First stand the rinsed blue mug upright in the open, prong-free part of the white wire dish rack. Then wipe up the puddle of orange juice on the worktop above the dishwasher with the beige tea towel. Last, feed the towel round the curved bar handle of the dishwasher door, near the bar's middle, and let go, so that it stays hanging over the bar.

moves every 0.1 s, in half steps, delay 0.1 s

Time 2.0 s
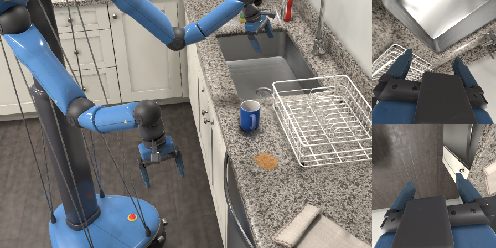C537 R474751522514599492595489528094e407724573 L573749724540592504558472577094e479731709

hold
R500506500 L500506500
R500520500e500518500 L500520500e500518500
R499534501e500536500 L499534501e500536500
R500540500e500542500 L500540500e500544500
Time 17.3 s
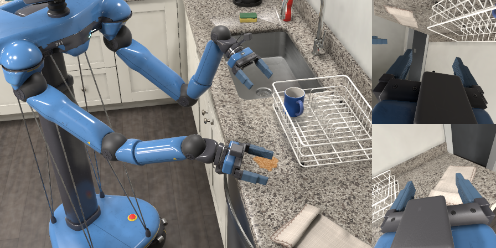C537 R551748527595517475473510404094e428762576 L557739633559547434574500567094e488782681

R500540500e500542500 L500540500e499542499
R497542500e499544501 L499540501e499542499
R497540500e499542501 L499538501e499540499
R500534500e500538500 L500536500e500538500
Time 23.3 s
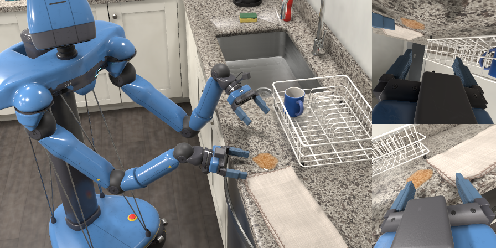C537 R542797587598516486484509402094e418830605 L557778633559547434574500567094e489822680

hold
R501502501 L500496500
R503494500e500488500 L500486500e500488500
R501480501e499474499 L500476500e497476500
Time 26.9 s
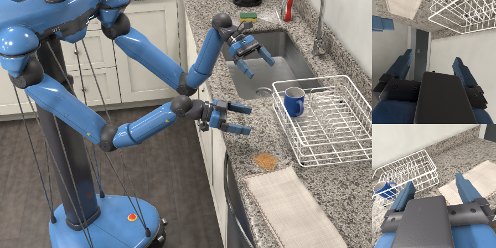C537 R543753584595530494492506401087e418774601 L558728629557550435581481556088e487769679

R503606450491474544472 L516554452547538462493
R502604455492472543500 L515554456547538462500
R501598459492470540488 L516552460547536462496
R499588463494474535500 L515546464542532465500
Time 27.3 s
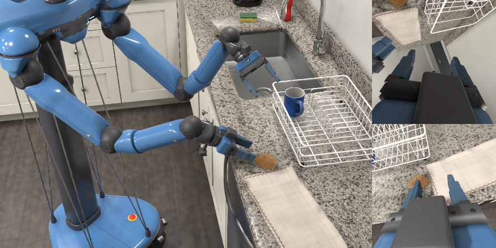C537 R544777573581558510513499401047e424765591 L562741618554558439580443517077e485770673

R499578463495476531500 L511540469536530471500
R498562470496480524500 L511540466536530471495
R497530486 L515546462540532467500
R497508497499498504500 L515550459546536464496
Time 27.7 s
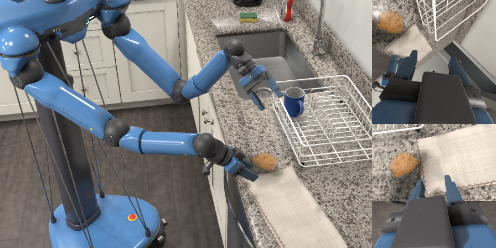C537 R544790567568571519526500404047e430753585 L565751610554562444564426479072e482770669

L515550459546540464500
L515550459543544467496
L516552457543546469500
R500500500 L516554457543548472496
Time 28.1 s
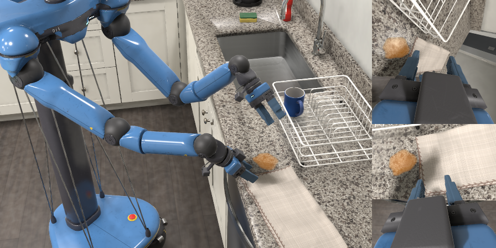C537 R544790568567572518527500404047e430753585 L569761602553567448535427442064e481769665

L515554456543548472500
L516552457543548472495
L513552457543548472500
L515550459543548472496
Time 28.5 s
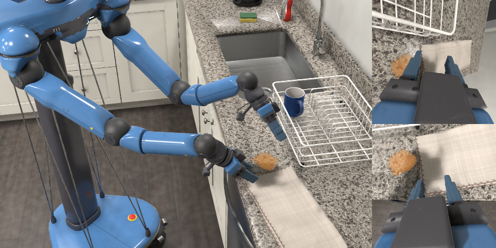C537 R544790567567572518526500404047e430753585 L573774592549573453493449414055e482765660

L515550459543548472500
L516550457543550472496
L518552459543548472500
L513542466536540477500
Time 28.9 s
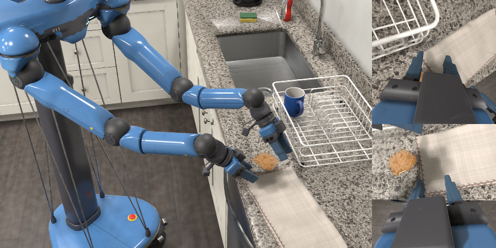C537 R544790567567572518526500404047e430753585 L577788581549578461448490415047e485754652

L505520483521522487500
hold
hold
hold
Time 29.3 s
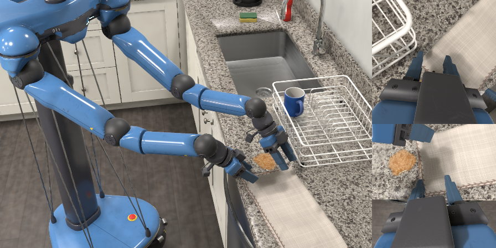C537 R544790567567572518526500404047e430753585 L577790579550579463440501420047e485751649

hold
R508522500 L504522493
R516542501 L507542487
R513540501 L504540490
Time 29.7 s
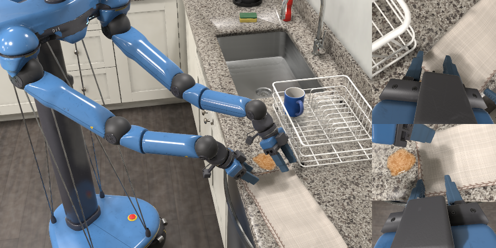C537 R546795568567572519526500404047e432750585 L578795578550579463440501420047e486748648

R506528500 L501528496
R500512500 L497514500
hold
L499498501
